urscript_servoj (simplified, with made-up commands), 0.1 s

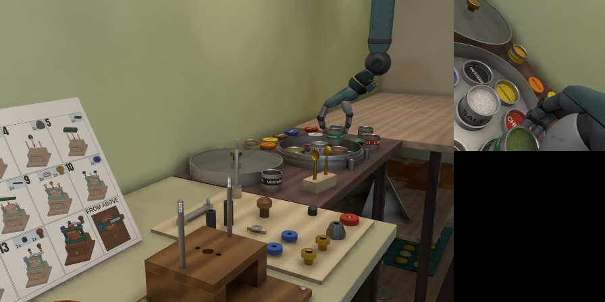R joints -6 57 122 -36 0, 516 65 939, 0 0 -100, 99 11 0, 44, tips 15 17 124, 24 76 125, 6 77 125. Torso joints 864. Base. Camera 160 1484 1250, 45 -86 -26, -89 -46 -1
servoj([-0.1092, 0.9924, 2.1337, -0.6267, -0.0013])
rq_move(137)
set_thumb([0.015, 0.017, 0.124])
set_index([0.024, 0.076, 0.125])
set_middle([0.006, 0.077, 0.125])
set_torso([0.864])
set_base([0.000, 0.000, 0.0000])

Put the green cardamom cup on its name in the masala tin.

servoj([-0.1099, 1.0418, 2.1050, -0.6473, -0.0007])
rq_move(175)
set_thumb([0.017, 0.039, 0.119])
set_index([0.023, 0.064, 0.123])
set_middle([0.006, 0.065, 0.122])
